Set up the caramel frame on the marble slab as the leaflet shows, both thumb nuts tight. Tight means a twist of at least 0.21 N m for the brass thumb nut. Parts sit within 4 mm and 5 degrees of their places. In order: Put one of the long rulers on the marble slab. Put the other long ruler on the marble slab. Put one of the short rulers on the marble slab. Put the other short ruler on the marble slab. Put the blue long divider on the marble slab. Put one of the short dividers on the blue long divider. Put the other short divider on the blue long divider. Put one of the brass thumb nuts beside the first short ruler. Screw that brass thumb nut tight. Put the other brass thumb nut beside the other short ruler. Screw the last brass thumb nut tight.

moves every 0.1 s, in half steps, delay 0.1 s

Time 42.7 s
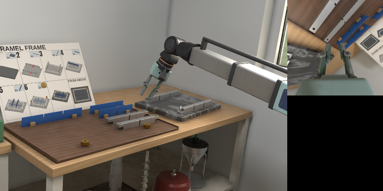C515 R508603636459591504409459507027e548555615

R473512402402574490500
R475516404403570482500
R478532417416560480500
R484548434434548480500
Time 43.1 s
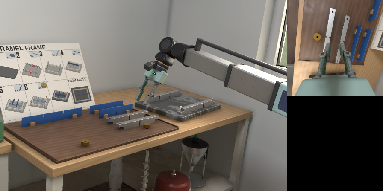C515 R504606620461588472421483559027e543559617

R489544458458530485500
hold
hold
hold
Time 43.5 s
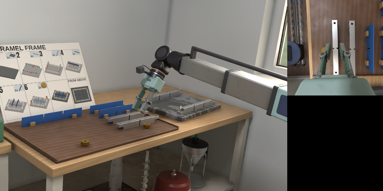C515 R502611615462584462429500571027e541565618

hold
hold
hold
hold
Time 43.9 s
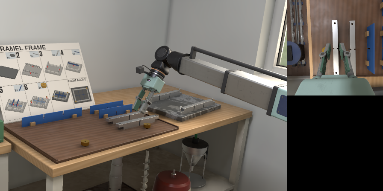C515 R502611615462584461429501571027e541566618

R500518500
R500536500500500502500
R500552502
R502554502
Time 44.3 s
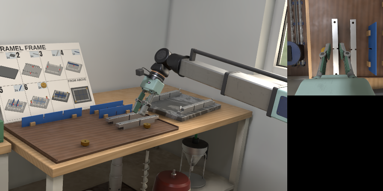C515 R502616615461584461429500570027e541570619

R502548502
R500538500
R500524500
hold
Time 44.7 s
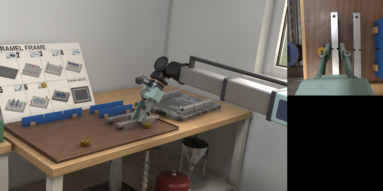C515 R502623615461583461429500571027e541576619

R500504500
R500500500502500500473
hold
hold
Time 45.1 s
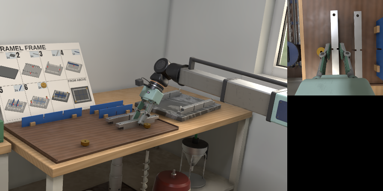C515 R502623615461584461429500571023e541576619

R500500500
hold
hold
R500462500
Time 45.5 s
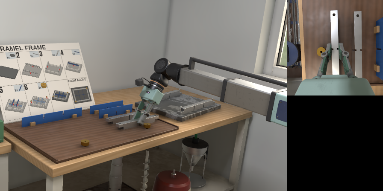C515 R502623615461584462429499571020e541576618

R502426502500502500500
R508396517500514500500
R518396536498530500500
R531420564498552500500
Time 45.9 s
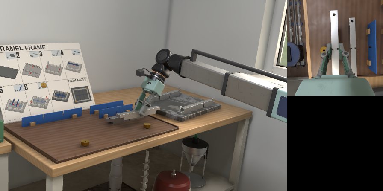C515 R503612616460584463432499573020e542568618

R542444588500570502500
R550470603500580500500
R552482607500586500500
R553492609500586500500
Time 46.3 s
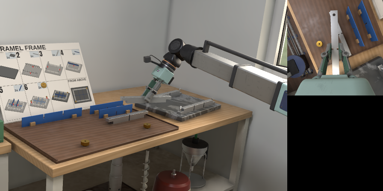C515 R511603633448584484471500596020e556558622

R553496609502588500500
R555502611502588500500
R555506611502588500500
R557512610502588500500
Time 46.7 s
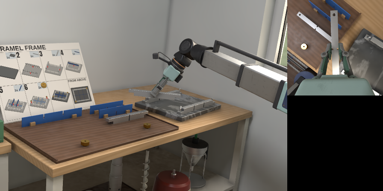C515 R519603651447584511521500598020e564558624

R554522605502584500500
R544542586502568500500
R531558562500550500500
R518550534500528500500
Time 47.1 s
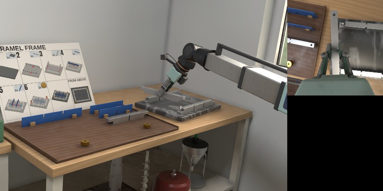C515 R527608666455584532558500581020e567563627

hold
hold
hold
hold
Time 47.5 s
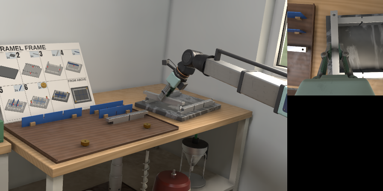C515 R528612668457584534563500578020e566567628

hold
hold
hold
R500500500
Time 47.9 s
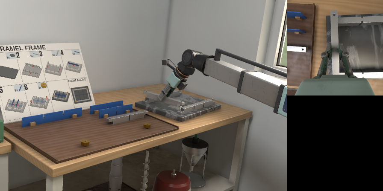C515 R528612668457584534563500578020e566567628

R500504500
R500508500
R500512500
R500512500
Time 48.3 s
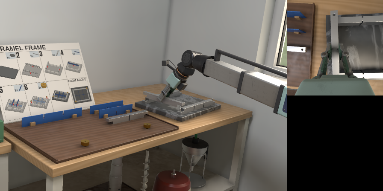C515 R528613668457584534563500578020e566568628

R502514500
R502514498
R500512498
R498510498
